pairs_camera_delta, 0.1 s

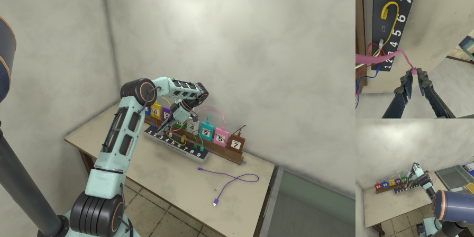R -80 61 1063, -63 64 43, 8 61 -79, 15. Base. Camera 865, 3 -78 -62

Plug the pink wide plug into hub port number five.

position x=+6 y=-5 z=+2 rotation rx=+1.3 ry=+0.7 rz=-9.6 grip=-15 | base forward=+0 left=+0 turn_left=+0.0
